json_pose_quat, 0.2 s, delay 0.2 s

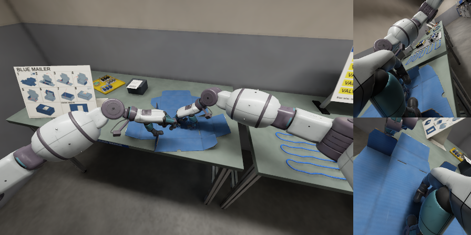R 720 -45 2, 0 1 -100, 25 97 1, 19, tips 24 31 133, 25 86 135, 8 54 93. L 610 43 93, 7 -46 -88, -12 88 -47, 18, tips 24 -31 133, 25 -85 135, 8 -54 93. Base. Camera 202 0 583, 72 0 -70, 0 -100 0
{"right": {"position": [0.720, -0.045, 0.002], "rotation": [0.001, -0.126, -0.992, -0.005], "gripper": 0.019, "thumb": [0.024, 0.031, 0.133], "index": [0.025, 0.086, 0.135], "middle": [0.008, 0.054, 0.093]}, "left": {"position": [0.610, 0.043, 0.093], "rotation": [0.020, -0.064, 0.969, -0.239], "gripper": 0.018, "thumb": [0.024, -0.031, 0.133], "index": [0.025, -0.085, 0.135], "middle": [0.008, -0.054, 0.093]}, "base": [0.000, 0.000, 0.000]}

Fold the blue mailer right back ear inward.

{"right": {"position": [0.720, -0.046, -0.005], "rotation": [0.002, -0.126, -0.992, 0.001], "gripper": 0.022, "index": [0.023, 0.093, 0.139]}, "left": {"position": [0.641, 0.066, 0.105], "rotation": [0.016, -0.101, 0.980, -0.173]}}
